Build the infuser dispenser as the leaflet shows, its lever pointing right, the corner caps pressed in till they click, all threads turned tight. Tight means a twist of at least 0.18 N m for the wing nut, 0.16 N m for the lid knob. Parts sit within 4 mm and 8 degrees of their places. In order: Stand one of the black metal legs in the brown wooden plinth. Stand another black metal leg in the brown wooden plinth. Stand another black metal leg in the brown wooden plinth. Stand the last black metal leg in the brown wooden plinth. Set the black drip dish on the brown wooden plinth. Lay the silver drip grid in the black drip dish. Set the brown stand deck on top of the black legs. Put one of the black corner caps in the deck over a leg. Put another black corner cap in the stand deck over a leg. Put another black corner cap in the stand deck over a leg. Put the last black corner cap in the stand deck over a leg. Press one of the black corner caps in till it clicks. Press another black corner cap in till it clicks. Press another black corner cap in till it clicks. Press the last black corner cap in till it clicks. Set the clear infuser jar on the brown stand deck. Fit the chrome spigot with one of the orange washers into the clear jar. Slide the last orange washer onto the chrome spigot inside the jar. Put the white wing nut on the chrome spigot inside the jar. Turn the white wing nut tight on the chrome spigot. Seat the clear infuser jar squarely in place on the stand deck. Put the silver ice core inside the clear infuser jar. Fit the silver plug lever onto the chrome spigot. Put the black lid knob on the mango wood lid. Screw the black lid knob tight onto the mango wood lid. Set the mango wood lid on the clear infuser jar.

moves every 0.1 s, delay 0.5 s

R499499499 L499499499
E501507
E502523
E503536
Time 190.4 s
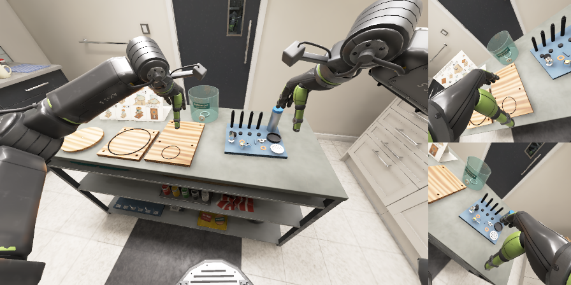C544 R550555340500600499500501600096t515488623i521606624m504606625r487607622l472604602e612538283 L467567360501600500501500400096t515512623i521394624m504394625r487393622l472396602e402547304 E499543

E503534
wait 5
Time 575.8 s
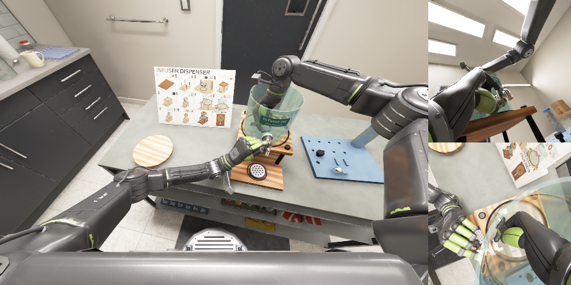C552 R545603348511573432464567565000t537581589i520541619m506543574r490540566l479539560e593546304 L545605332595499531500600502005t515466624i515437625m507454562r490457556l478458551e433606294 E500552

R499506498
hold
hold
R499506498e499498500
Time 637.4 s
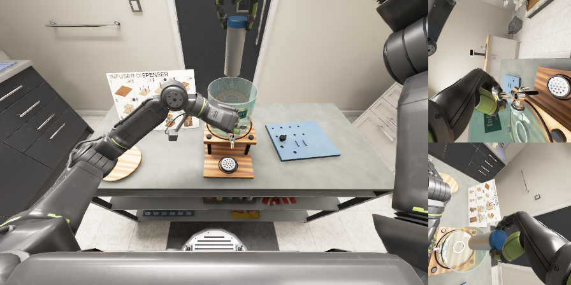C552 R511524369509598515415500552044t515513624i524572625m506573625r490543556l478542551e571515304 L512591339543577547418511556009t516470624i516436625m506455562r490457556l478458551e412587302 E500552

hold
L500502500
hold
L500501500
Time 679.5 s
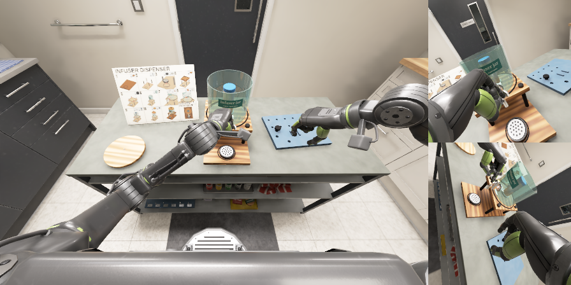C552 R571591329512599512430500572022t515522624i515572626m507544574r490540566l478539560e629551248 L514598349538586535490541409000t521456580i518453624m506456574r490460566l478461560e432610290 E500552

L502499504
L501499502
hold
hold
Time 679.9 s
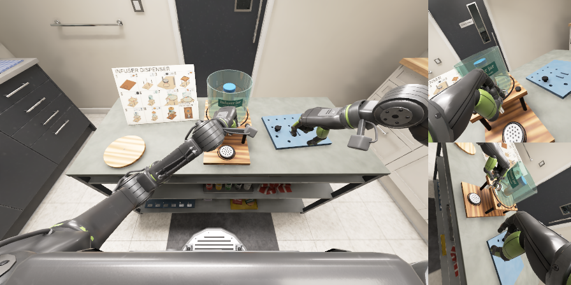C552 R571591329512599512430500572022t515522624i515572626m507544574r490540566l478539560e628551248 L518598352538586535490541409000t521456580i518453624m506456574r490460566l478461560e436609292 E500552

hold
L499499501
L500499502
L500498503
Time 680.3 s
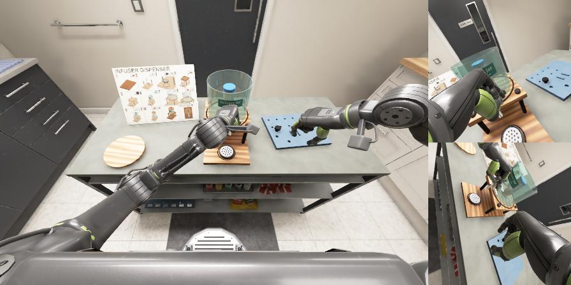C552 R571591329512599512430500572022t515522624i515572626m507544574r490540566l478539560e628551248 L519598354538586535490541409000t521456580i518453624m506456574r490460566l478461560e437608292 E500552

L500498502
hold
hold
hold
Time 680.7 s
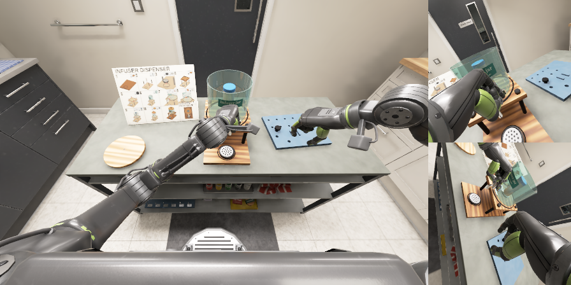C552 R571591329512599512430500572022t515522624i515572626m507544574r490540566l478539560e629551248 L519598355538586535490541409000t521456580i518453624m506456574r490460566l478461560e437608292 E500552

L499497496
L498494492
L497489488
L494485486
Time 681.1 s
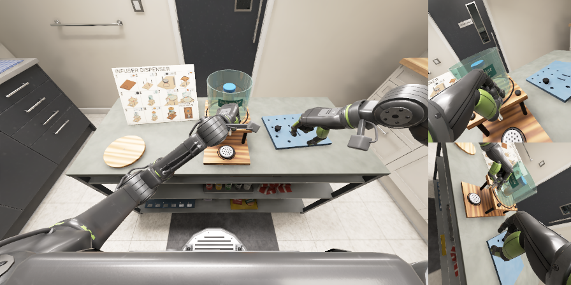C552 R571591329512599512430500572022t515522624i515572626m507544574r490540566l478539560e628551248 L520598356538586535490541409000t521456580i518453624m506456574r490460566l478461560e437608293 E500552

L489480485e493492508
L482478486e483485513
L474483488e476488509
L467489489e473495499
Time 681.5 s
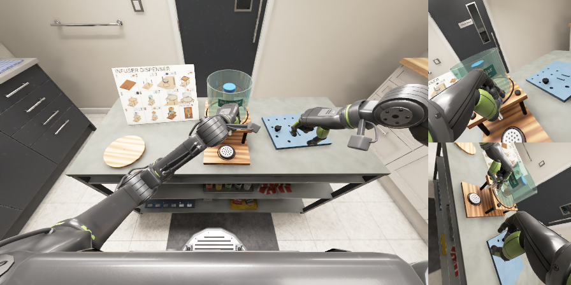C552 R571591329512599512430500572022t515522624i515572626m507544574r490540566l478539560e628551248 L519596353538586535490541409000t521456580i518453624m506456574r490460566l478461560e437608293 E500552

L463493489e471500493
L463494489e471500491
L469496491e475499492
L477496494
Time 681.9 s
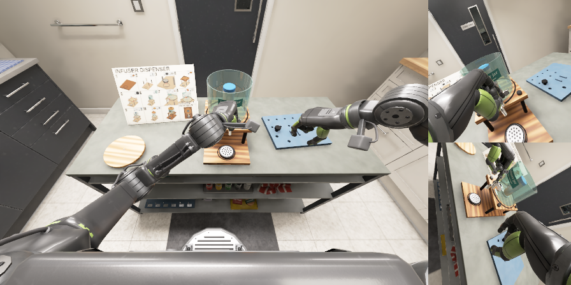C552 R570591329512599512430500572022t515522624i515572626m507544574r490540566l478539560e628551248 L512588348538586535490541409000t521456580i518453624m506456574r490460566l478461560e431604296 E500552

L488497497
L496499498
L499499499
hold
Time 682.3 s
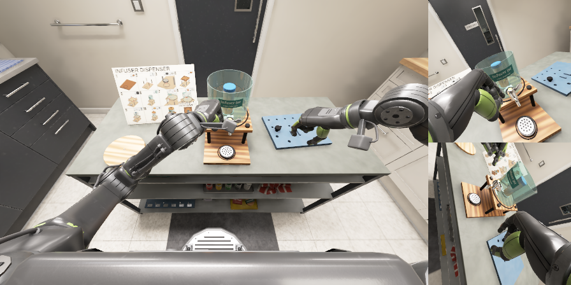C552 R571591329512599512430500572022t515522624i515572626m507544574r490540566l478539560e629551248 L498585344538586535490541409000t521456580i518453624m506456574r490460566l478461560e418604293 E500552

hold
Lt500499505i499492502m500500504
Lt498509529i498472505m499498520
Lt495532543i501455503m499477542
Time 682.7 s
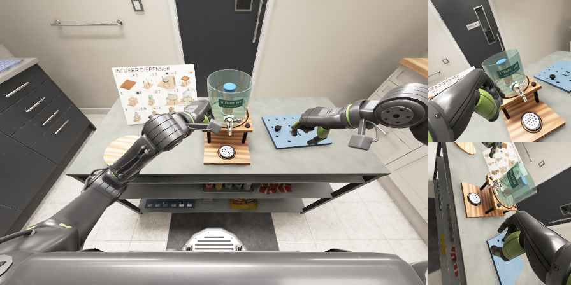C552 R571591329512599512430500572022t515522624i515572626m507544574r490540566l478539560e629551248 L495585343538586535490541409000t521456580i518453624m506456574r490460566l478461560e416603292 E500552

Lt495551536i504451499m500445545l501500500
Lt497546516i506467496m501447529
Lt499529500i504487497
Lt499512497i504492498m501483500
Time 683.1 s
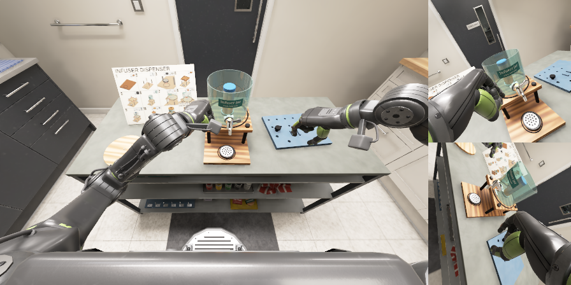C552 R571591329512599512430500572022t515522624i515572626m507544574r490540566l478539560e629551248 L495585343538586535490541409000t521455589i517445626m506457581r490460566l478461560e416603292 E500552

Li502496499m500490500
hold
hold
L490489513495498505500t500490501i500505501m500506499
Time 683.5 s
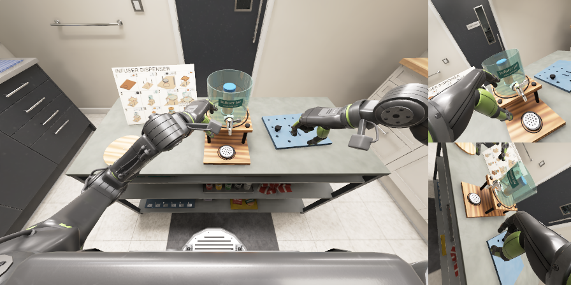C552 R571591329512599512430500572022t515522624i515572626m507544574r490540566l478539560e629551248 L495585343538586535490541409091t516507625i522398626m506403626r490460566l478462560e416603292 E500552

L482478528489497511500t500483502i500512501m500512500
L479471534487497513500t500484501i500511500m500511500
L479472534487496513500t500487500i500507499m500512500
L478472533487496513500t500490500i500508499m500512500
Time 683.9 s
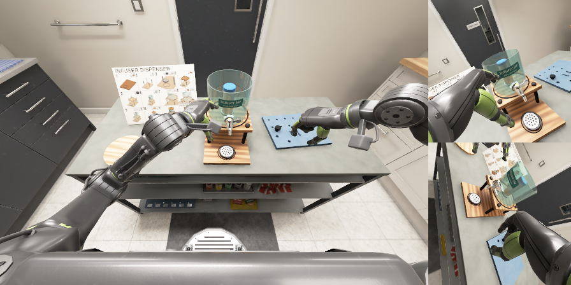C552 R571591329512599512430500572022t515522624i515572626m507544574r490540566l478539560e629551248 L495585343538586535490541409096t515512623i524395625m506394626r490460566l479462560e416603292 E500552

L478471532487496512500i500511500m500512500
L478471532488496512500t500495500i500502500m501500500l500499499
L480474530489497512500t500490499i500502500m500501499r500500498l501499498
L487484518493498507500t500501500m500501500r499500500l501500500
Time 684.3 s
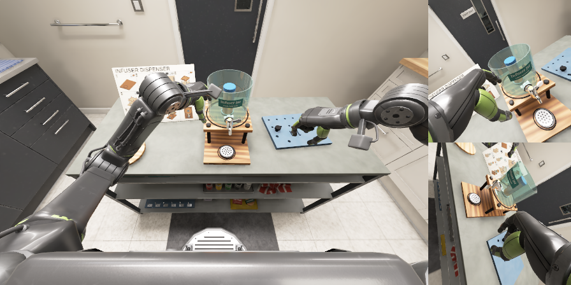C552 R571591329512599512430500572022t515522624i515572626m507544574r490540566l478539560e629551248 L486574358518597517489520403069t515493624i523408625m506409625r490460566l479462560e420587305 E500552

L494494506t500498500i500505500m500506500r500500499l501500500
Lt500503500i501500500m500500501r500500501l500500501
Lt500502500i500503500m500502500
hold
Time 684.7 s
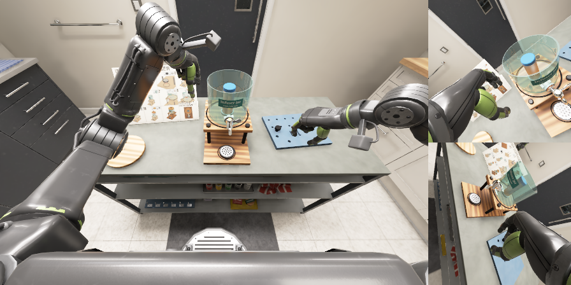C552 R571591328512599512430500572022t515522624i515572626m507544574r490540566l478539560e629551248 L478564369502600502491502400057t515486624i523414626m506414625r490460565l479461559e425567314 E500552

Li500502500
L500500500
hold
L499500499
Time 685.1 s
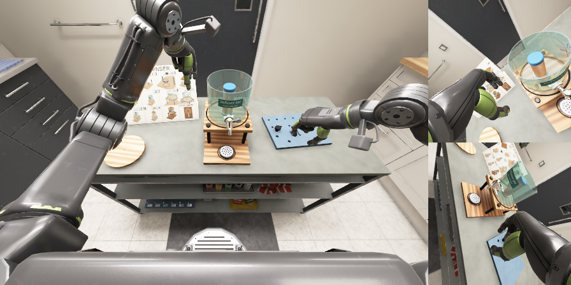C552 R571591328512599512430500572022t515522624i515572626m507544574r490540566l478539560e629551248 L476563371500600499492499400054t515486624i524417626m506417626r490460566l479461559e426565314 E500552

hold
hold
hold
B500498500
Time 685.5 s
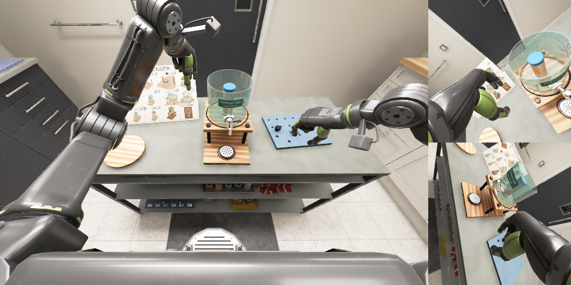C552 R571591328512599512430500572022t515522624i515572626m507544574r490540566l478539560e629551248 L477563371500600500492500400054t515487624i524419626m506419625r490460566l479461559e426565314 E500552

B501494500
B502487500
L501499499500500501500 B504479500
B505472500
B506466500
B507460500
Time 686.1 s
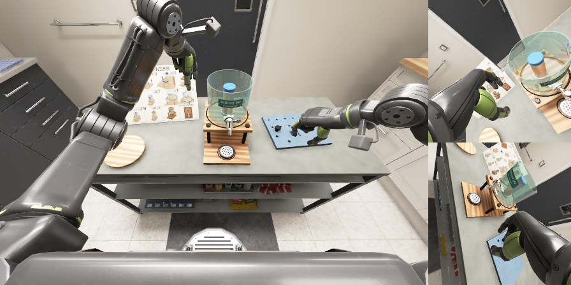C552 R571591328512598512430500572022t515522624i515572626m507544574r490540566l478539560e629551248 L477563371501600500492500400054t515487624i524419626m506419625r490460566l479461559e427565314 E500552

B508455500
B509450500
B510446501
B511444501
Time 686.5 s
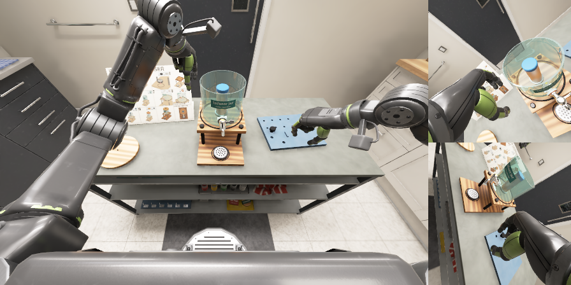C552 R571591329512599512430500572022t515522624i515572626m507544574r490540566l478539560e629551248 L477563371500600500492500400054t515487624i524419626m506419625r490460566l479461559e427565314 E500552

B511441500
B511439500
B511439500
B511439500
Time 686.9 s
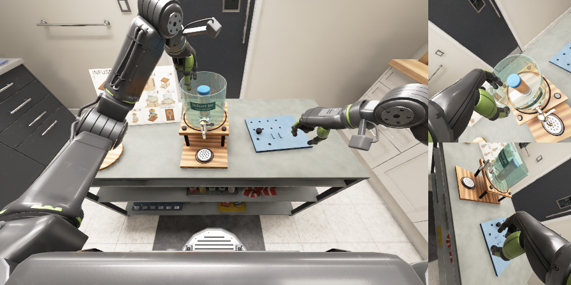C552 R571591329512599512430500572022t515522624i515572626m507544574r490540566l478539560e629551248 L477563371500600500492500400054t515487624i524419626m506419625r490460566l479461559e427565315 E500552

B511440500
L498499499 B511442501
B510445501
B509449500
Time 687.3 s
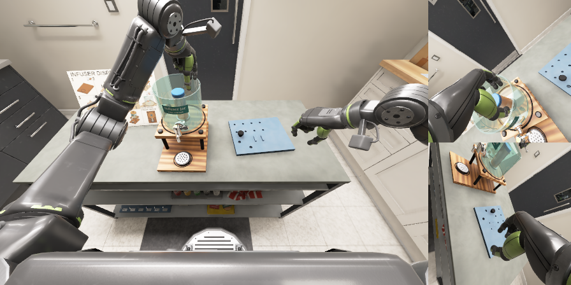C552 R571591328512599512430500572022t515522624i515572626m507544574r490540566l478539560e629551247 L477563371500600500492500400054t515487624i524419626m506419625r490460566l479461559e426565314 E500552

B509453500
B508458500
B506464500
B505470500
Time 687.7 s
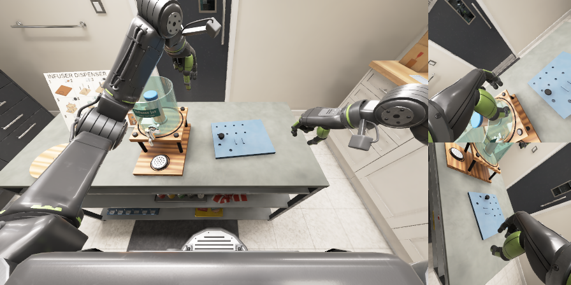C552 R570591328512599512430500572022t515522624i515572626m507544574r490540566l478539560e625551247 L476563371500600500492500400054t515487624i524419626m506419625r490460566l479461559e423565314 E500552

B504477500
B503484500
B502491500
hold
